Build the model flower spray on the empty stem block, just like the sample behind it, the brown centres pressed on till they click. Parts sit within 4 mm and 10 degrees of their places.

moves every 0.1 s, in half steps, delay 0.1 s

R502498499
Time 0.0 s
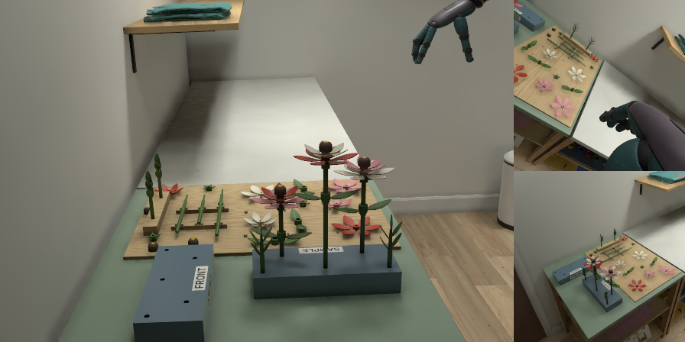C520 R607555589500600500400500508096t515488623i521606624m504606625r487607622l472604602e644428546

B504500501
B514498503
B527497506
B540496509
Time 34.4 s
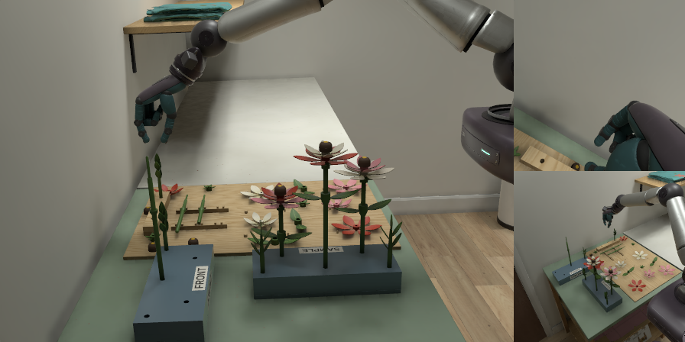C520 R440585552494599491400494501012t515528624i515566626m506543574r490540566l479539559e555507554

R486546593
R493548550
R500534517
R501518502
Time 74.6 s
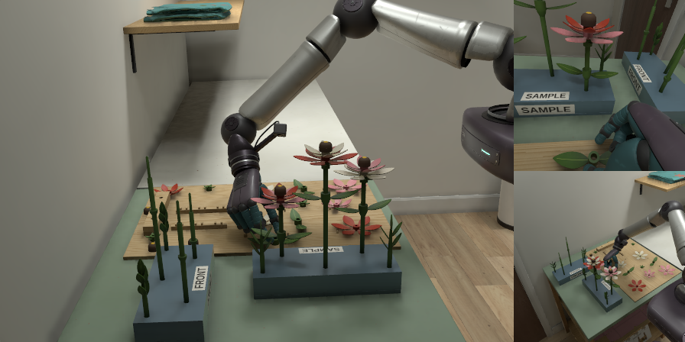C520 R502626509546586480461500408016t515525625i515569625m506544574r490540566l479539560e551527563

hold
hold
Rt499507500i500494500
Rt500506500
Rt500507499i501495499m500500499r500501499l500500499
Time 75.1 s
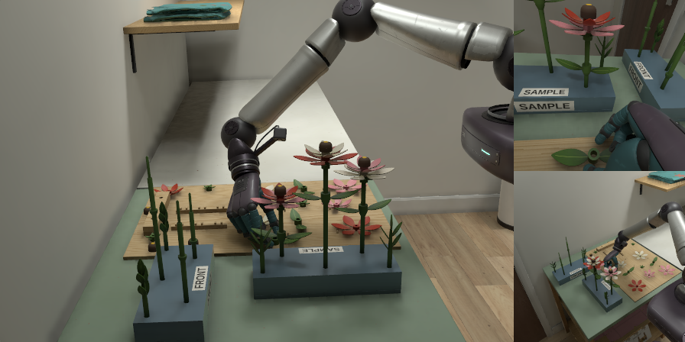C520 R502627509546587481461500408012t515528625i515566625m506544574r490540566l479539560e551527563

Rt500504500i500496500m499500500r500501500l501500500
Rt500505500i500496500
Rm500500501r500500501l500500501
Rt500502500
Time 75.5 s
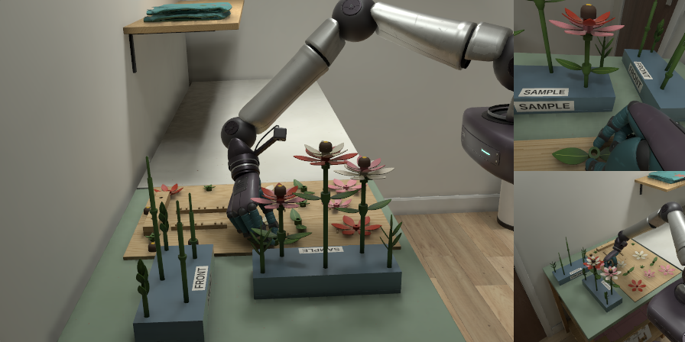C520 R502627509546587481461500408004t515533625i515561626m506544574r490541566l479539559e551527563

Rt500504499i501496499m500500499l500500499
R502498499t500507498i501493498m500500497r500500497l501500497
R502484499
R502462499t501508498i501492498m500500497l501500497
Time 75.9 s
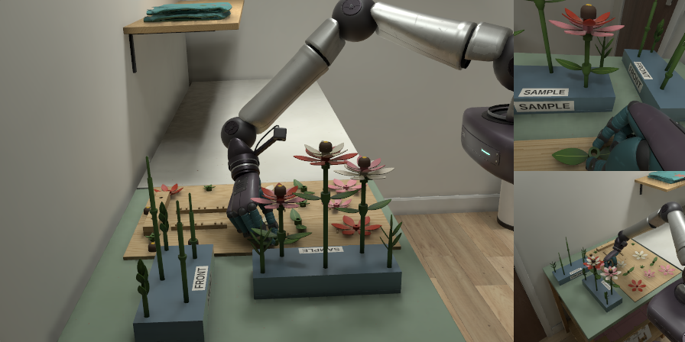C520 R502627509546587481461500408003t515535625i516560625m506544572r490540564l479539557e551527563

R505430496500504500500m500500497r500500497l500500497
R506404489500508500500m500500497
R510376481500514500500m500500497r500500497l500500498
R513360473500520500500
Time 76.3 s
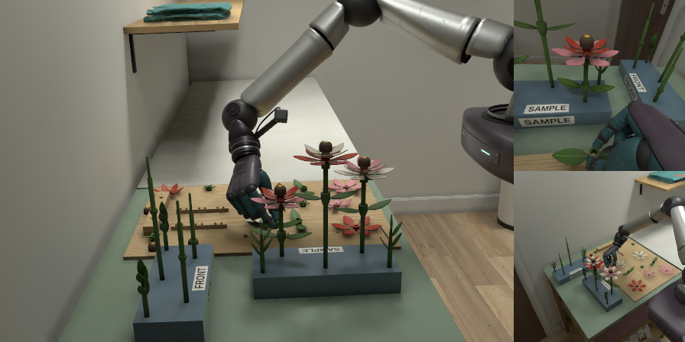C520 R502612507545587479457500410003t515534625i516560626m506544569r491540561l479539555e555515563

R515350471500524500500m500500497r499501497l500501498
R513350467500526500500
R506352459500530500500
R495358448499534498500m500500498r500501499l500501499
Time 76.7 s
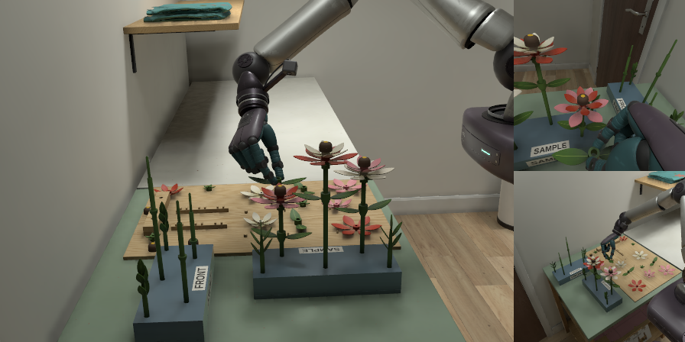C520 R504587501541587473444501417003t515534625i516560626m506544566r490541558l479540553e567495561

R476374432498544501500
R458394418498554501500
R440424403498562501500
R426452396500564500500
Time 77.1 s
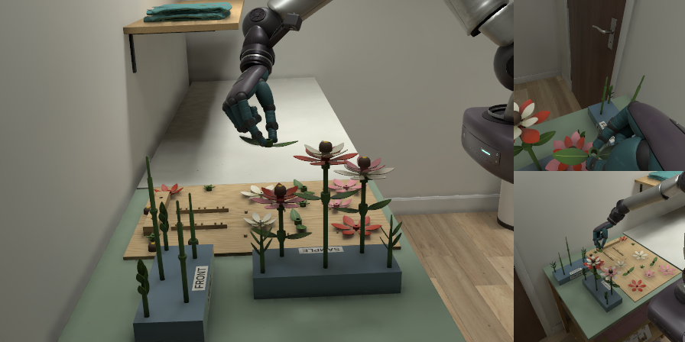C520 R497567488531587461422500438003t515534625i516560626m506544565r490542558l478541552e575482551

R414480393500566500500
R407498392500566500500
R404510393500566500500
R406516394501564502500
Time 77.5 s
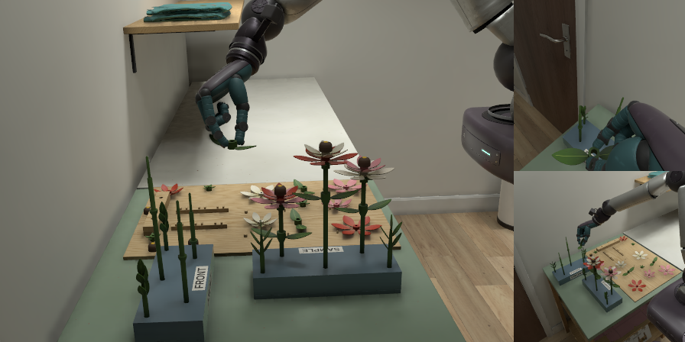C520 R481565469515586452404502472003t515535625i516560626m506544565r490542558l478541552e570479534

R408516398501562502500
R416516404501558504500
R435520426501544504500
R460528451501528504500
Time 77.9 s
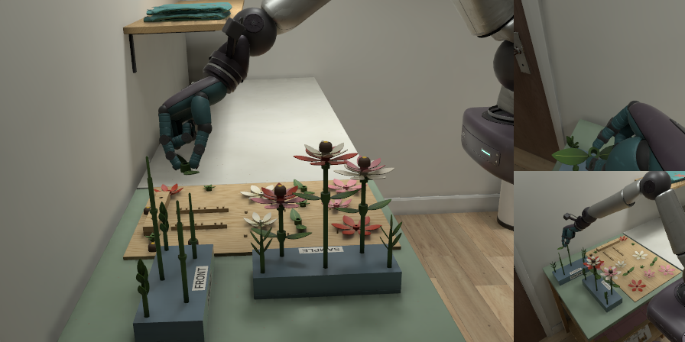C520 R466569452498586450400501506003t515535625i516560626m506544565r490542558l478541552e567481506

R480526480501514502500
hold
R498504501501502502500
hold
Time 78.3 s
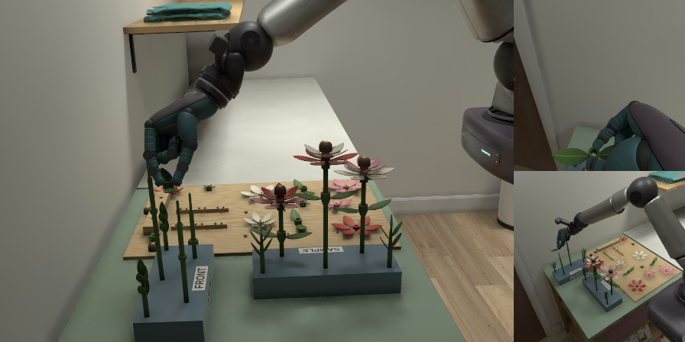C520 R463572449494586450401500512003t515535625i516560626m506544565r490542558l478541552e566484500

hold
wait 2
R503498503
R504500505
hold
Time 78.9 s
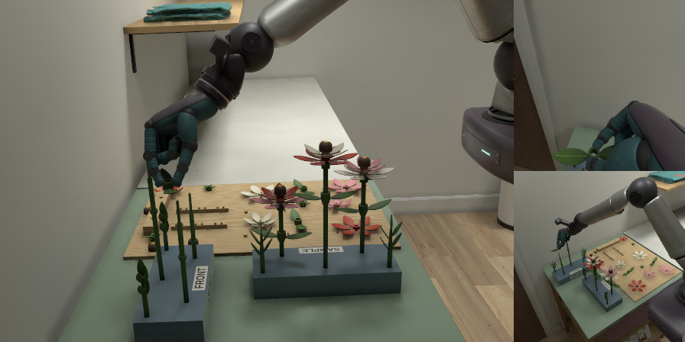C520 R463572449494587450401500512003t515535625i516560626m506544565r490542558l478541552e566484500

hold
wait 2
R504500500500502500500
R507502497
R511502494500502500500
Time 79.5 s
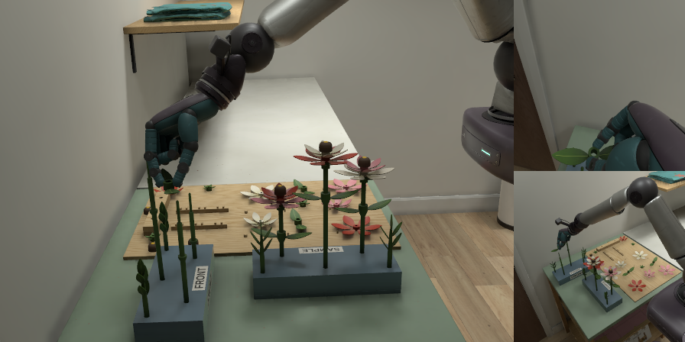C520 R463572449494587451401500512003t515535625i516560626m506544565r490542558l478541552e566484499

R512502493500502500500
R512502493500504500500
R512502493
R512504491500504500500
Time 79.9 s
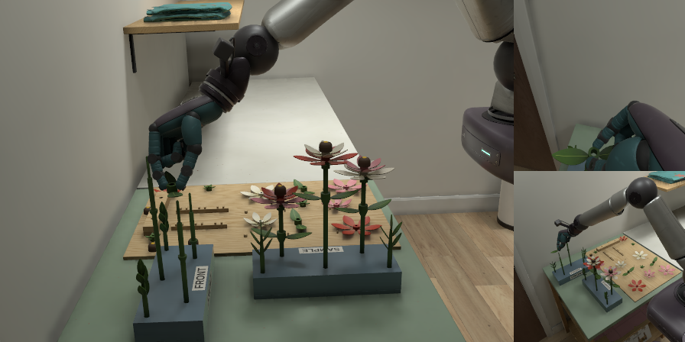C520 R465573448493587451401500514003t515535625i516560626m506544565r490542558l478541552e567483497

R511504494
R507508497
R504510500
R503512501
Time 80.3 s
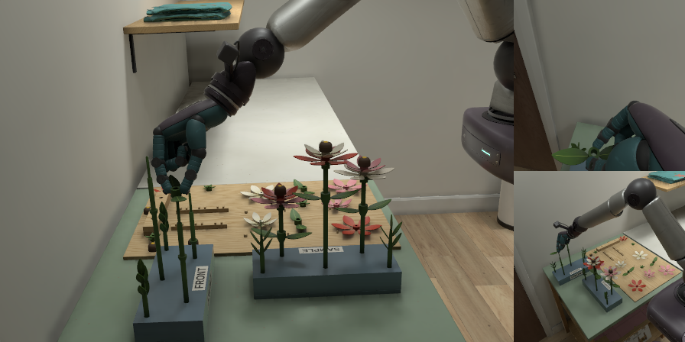C520 R466575446493587451401500515003t515535625i516560626m506544565r490542558l478541552e568483495

R503512501
R503512503
R503512503
R501512504
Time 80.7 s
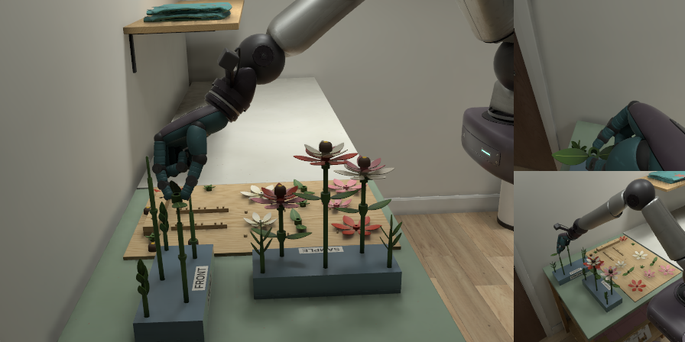C520 R466577446493587451401500515003t515535625i516560626m506544565r490542558l478541552e567484495

R501512502
R501510502
R503510501
R503510501
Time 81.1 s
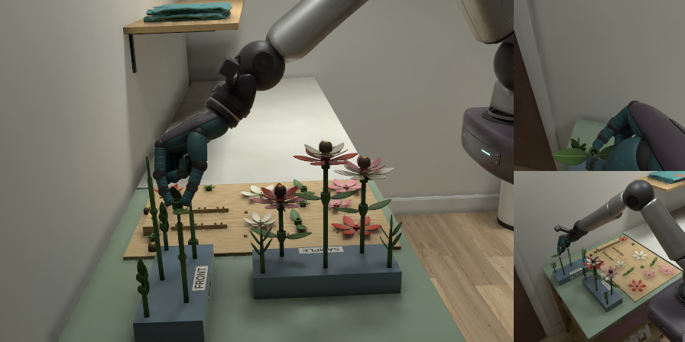C520 R466579446493587451401500515003t515535625i516560626m506544565r490542558l478541552e566485495

R503512501
R503512501
R503512501
R503512503
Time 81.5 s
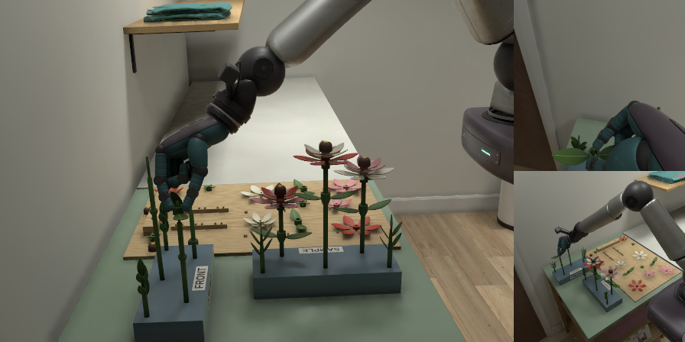C520 R466582446493587451401500515003t515535625i516560626m506544565r490542558l478541552e564486495

R501512504
R501512504
R501512502
R503512501
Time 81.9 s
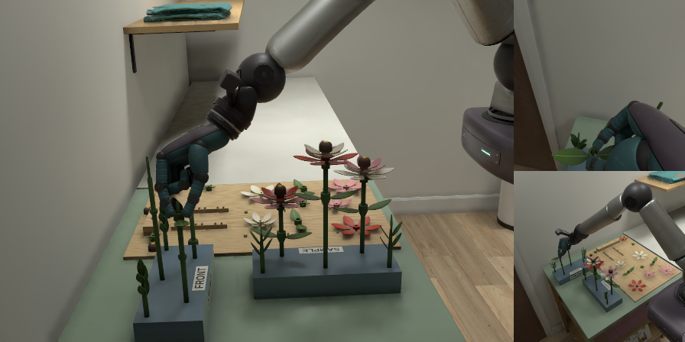C520 R466584446493587451401500515003t515535625i516560626m506544565r490542558l478541552e563487496

R503510501
R503508501
hold
hold
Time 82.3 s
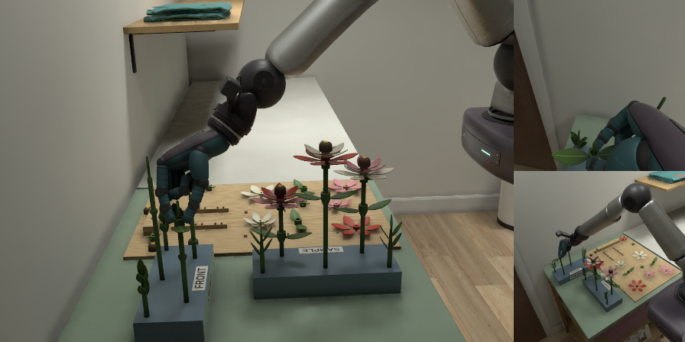C520 R466586446493587451401500515003t515535625i516560626m506544565r490542558l478541552e562488496

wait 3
R501496504
hold
hold
R503496501
hold
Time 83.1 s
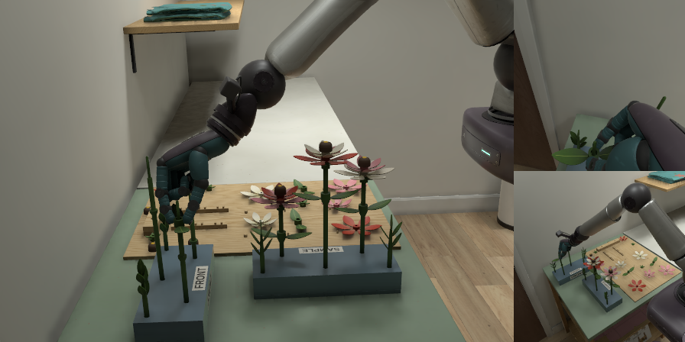C520 R466586446493587451401500515003t515535625i516560626m506544565r490542558l478541552e562488496

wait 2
R503516501
R501534502
R501550502
R501554502
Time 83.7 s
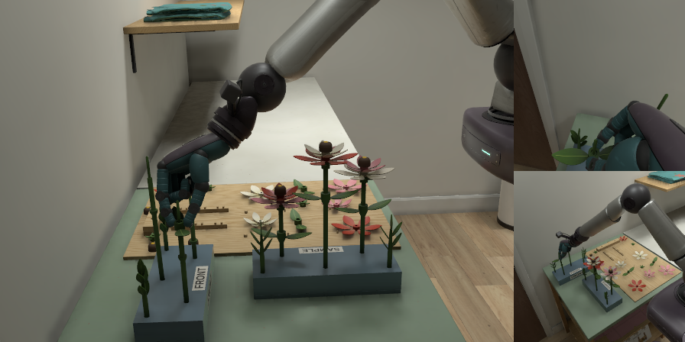C520 R466590446493587451401500515003t515535625i516560626m506544565r490542558l478541552e560491496

R503548501
R503538503
R503520503
hold
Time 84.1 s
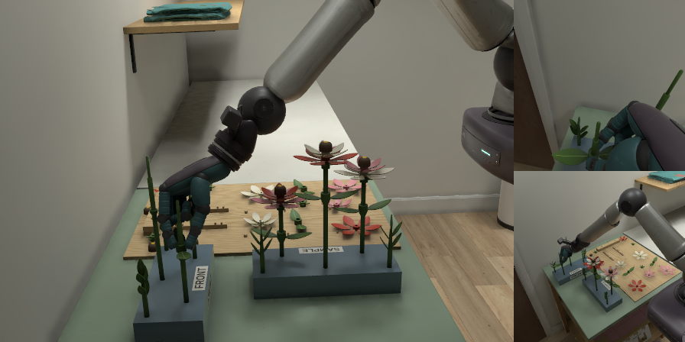C520 R466598446493587451401500515003t515535625i516560626m506544565r490542558l478541552e557494497

hold
hold
Rt502506498i501494498
Rt500502499i500498499
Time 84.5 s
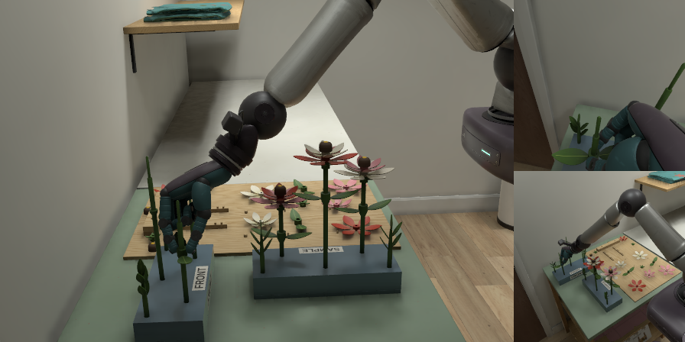C520 R466598446493587451401500515003t515534625i516560626m506544565r490542558l478541552e557495497

R501496504t500499500i500501500
R501494504t499497500i499503500
R503488507t500495500i500505500
R505478513t500491500i500509500m500499503r500500502l500499503
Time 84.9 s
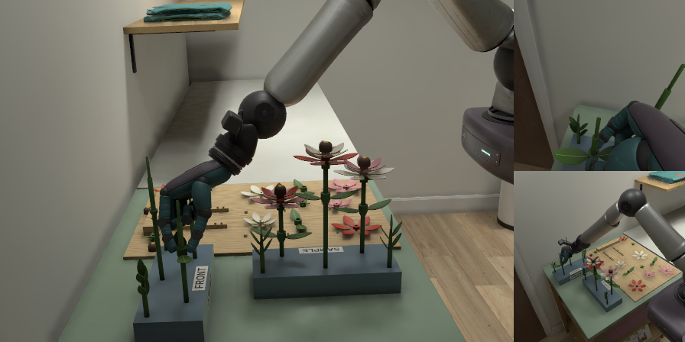C520 R466598446493587451401500515007t515531625i515563625m506544565r490542558l478541552e557494497

R506454528t500493500i500506500m500498504
R509432546t500496500m500500507r500499506
R517420579500496500500m500500505l501498503
R526420608500490500500m500501504r500499505l501498503
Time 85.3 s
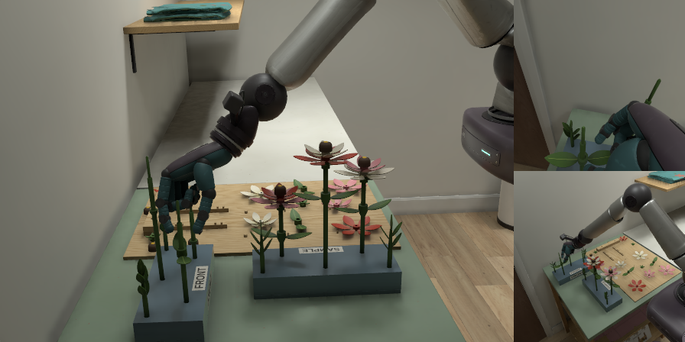C520 R467588453493587451401500515016t515525625i515569626m506543571r490541563l478539555e561487503

R533430633500486500500r500500502
R539440641500484500500m500500502r500500502l500500502
R550462643500482500500m500500502
R560486642498482501500l500501501
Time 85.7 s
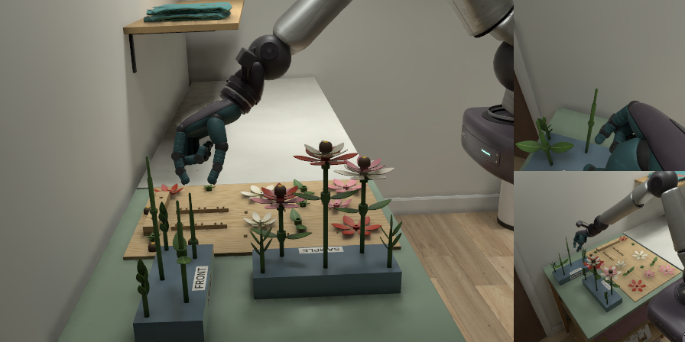C520 R473578476497587451400500507016t515525625i515569626m506543573r490541566l479538558e567481530

R572516637498484501500l500501501
R578540631498486501500
R582562619499486498500
R584578609499488498500
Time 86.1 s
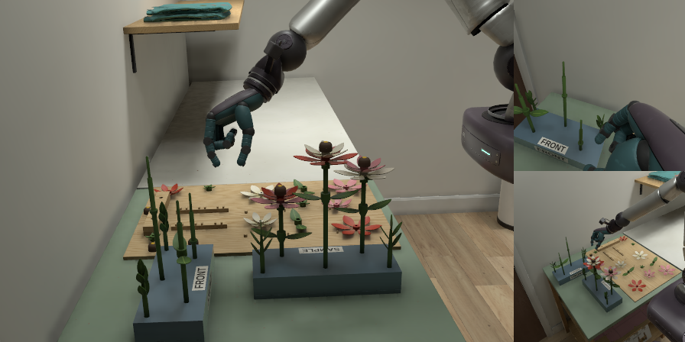C520 R486583499501587450400500497016t515525625i515569626m506543574r490541566l478539559e576485558

R585588600499488498500
R586594596498490501500
R586596591498490501500
R585598589500492500500
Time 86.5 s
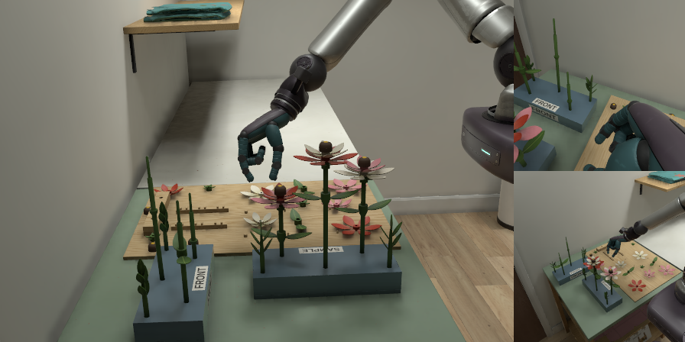C520 R501599516504587450400500491016t515525625i515569626m506543574r490541566l478539559e584499580

R581594585500492500500
R575588578500492500500
R556576558
R537560535500496500500
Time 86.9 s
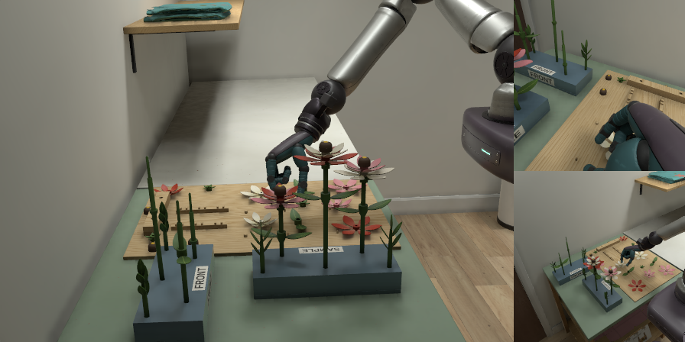C520 R514615530506586450401499486016t515525625i515569626m506543574r490541566l478539559e596514595

R518538514
R508518505502498499500
hold
hold
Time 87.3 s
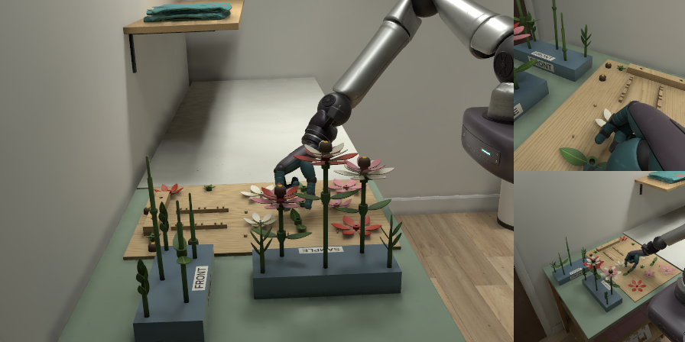C520 R516620532507587450401500485016t515525625i515569626m506543574r490541566l478539559e597519597

hold
hold
R501498497
R500498496
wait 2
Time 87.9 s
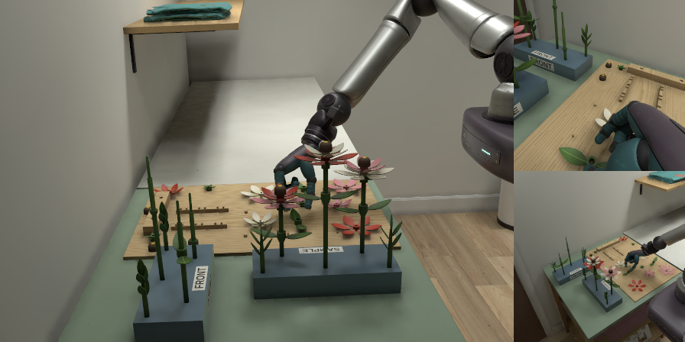C520 R516620532507587451401500485016t515525625i515569626m506543574r490541566l478539559e596518596

hold
R502516499
R502532499
R501542497
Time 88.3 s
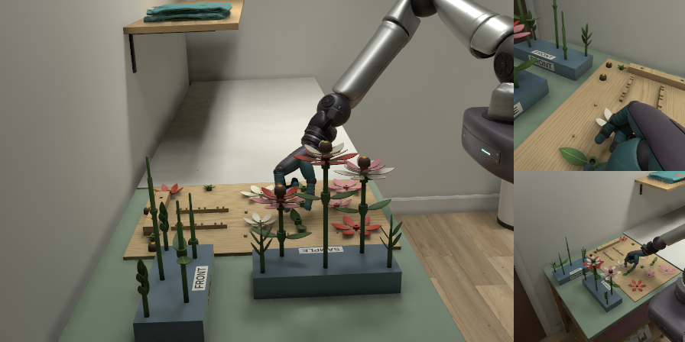C520 R516622532507587451401500485016t515525625i515569626m506543574r490541566l478539559e596521597

R501538497
R502524499
hold
hold
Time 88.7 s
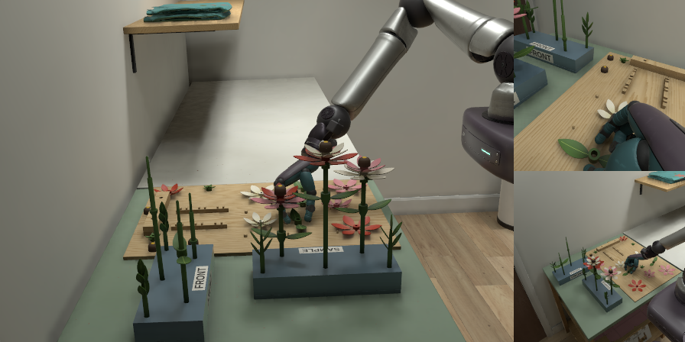C520 R516627532507587451401500485016t515525625i515569626m506543574r490541566l478539559e595525598

hold
Rt500507500i500494500
Rt500504500i500495500
Rt500507498i500493498m500500498r500500498l501500499
Rt500509498i501492498m500500497r500500497l501500497
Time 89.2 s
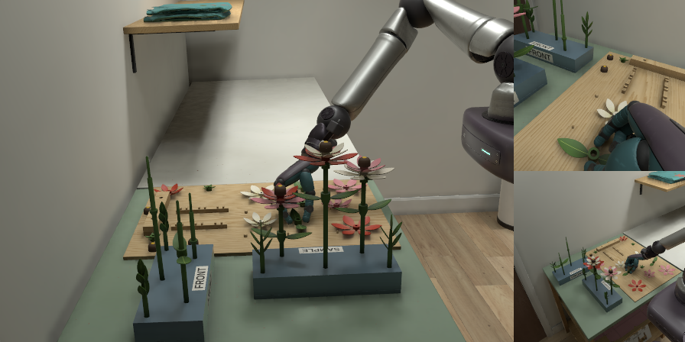C520 R516627532507587451401500485009t515530624i515564625m506543574r490541566l479539559e595525598

Rm500500497
Rm500500497r500500497l501500497
R501496497m500500497r500500497l500500498
R502484499i500495499m500500497l500500498
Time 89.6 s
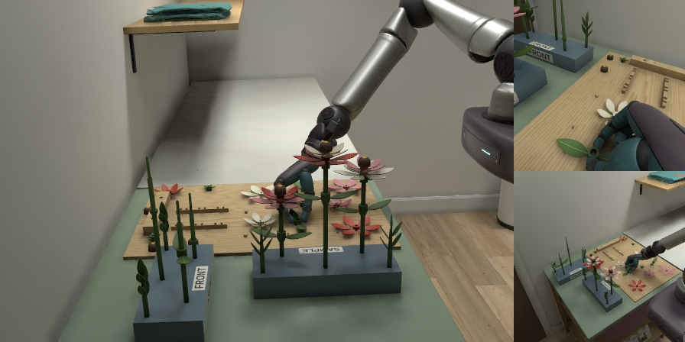C520 R516627532507587451401500485003t515534624i516561625m507543570r490540562l479539556e595525598

R499464498m500500497r500500497l500501498
R489436494500502500500t501505499m500500497
R473414487500504500500t501506499i501495499m500500497r500501498l500501498
R451394478500506500500t501505499i501496499m500501498l500501499
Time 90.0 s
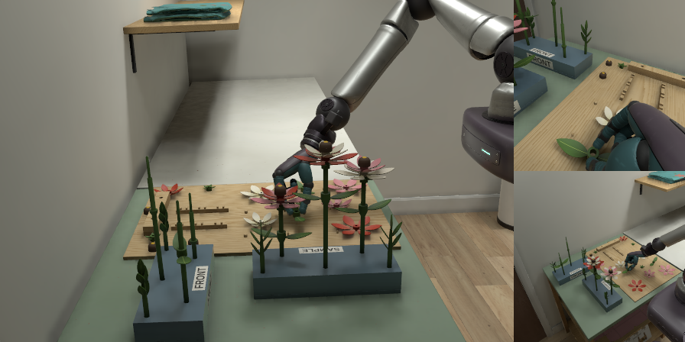C520 R514618531507587451401500486003t515534624i516560625m507544566r490541559l479540553e595517595

R431384471500508500500t500503499i500497499
R420378464500508500500m500500501r500501500l500500501
R415378457500510500500m500500502r500500501
R414386447498512501500
